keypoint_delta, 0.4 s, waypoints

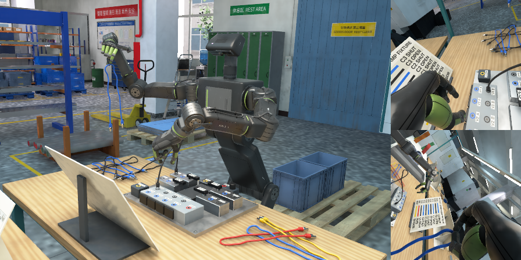R -405 91 1718, -13 81 -57, 43 -47 -77, 0, tips 17 38 107, 19 51 109, 7 45 62, -10 43 56, -22 42 51. L -92 394 1205, 5 96 29, 98 0 -18, 15, tips 15 -26 124, 15 -68 125, 6 -43 74, -10 -40 66, -21 -39 60. Base. Camera 612, 1 23 97, 100 -3 0

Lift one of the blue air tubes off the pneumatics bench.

R499499499500503505504499497t502511494i502489493r500500500l500500500 L500500500495500501503500500t500500500i500500500m500500500l500500500 B501499500
